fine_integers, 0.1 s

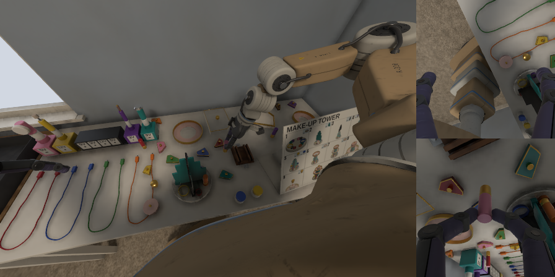R 354 -276 137, 20 22 -95, -75 67 0, 14, tips 0 -17 145, 0 14 146. L 308 226 322, 0 0 -100, 76 -65 0, 126, tips 0 75 146, 0 -74 147. Base. Head -29 52. Camera 83 -39 609, 54 -30 -79, -48 -88 0
35421,-27561,13710,-11687,26096,1778,1383,0,-1678,14550,0,1365,14612,30764,22636,32186,-28489,-13192,-21,12610,0,7452,14604,0,-7404,14656,0,0,0,-4990,9011

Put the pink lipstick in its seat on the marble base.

35459,-27594,13684,-11683,26088,1783,27,0,-467,14093,0,-426,13842,30786,22590,32176,-28486,-13193,-34,12610,0,7458,14600,0,-7410,14652,1674,1882,600,-4983,9010
